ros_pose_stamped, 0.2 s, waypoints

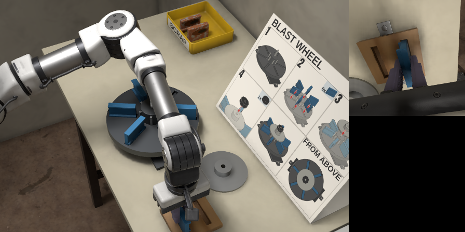R 550 -391 40, 0 1 -100, -100 4 0, 15. Base. Camera 240 -932 1036, 32 60 -73, 88 -48 0
pose: {position: {x: 0.5500, y: -0.3910, z: 0.0400}, orientation: {x: -0.694, y: 0.720, z: 0.001, w: 0.003}}
gripper: {position: 0.0148}
base: {forward: 0.0000, left: 0.0000, turn_left: 0.000}

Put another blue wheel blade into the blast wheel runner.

pose: {position: {x: 0.5505, y: -0.3901, z: 0.0450}, orientation: {x: -0.694, y: 0.720, z: 0.001, w: 0.003}}
gripper: {position: 0.0005}
